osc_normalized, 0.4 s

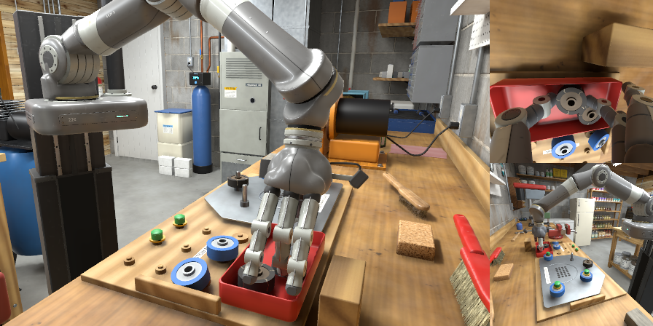R 771 140 948, 12 -21 -97, 48 -84 24, 49, tips 0 -37 175, 30 98 175, 0 35 178, -30 99 175. Camera 1115 -222 1234, -76 59 -26, 61 79 1

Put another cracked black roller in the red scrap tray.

[0.002, -0.003, 0.005, 0.000, 0.001, 0.024, 0.31, 0.000, -0.130, 0.031, 0.000, 0.000, 0.000, 0.000, 0.180, 0.051, 0.000, 0.000, 0.000]
